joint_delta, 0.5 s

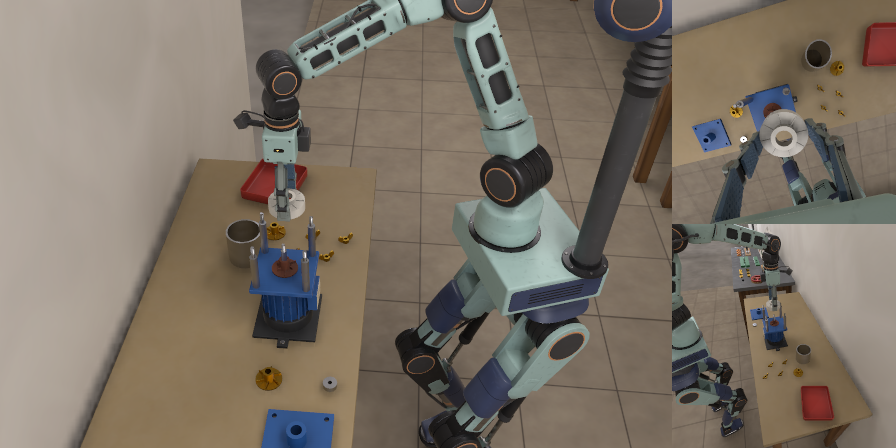R joints 61 24 62 100 -23 70 27, 473 -99 322, 0 0 -100, -34 -94 1, 73. Torso joints 357. Base. Camera 649 969 1212, -19 -72 -66, -97 25 0

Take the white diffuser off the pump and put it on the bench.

R715464512586521439317486 B500500500
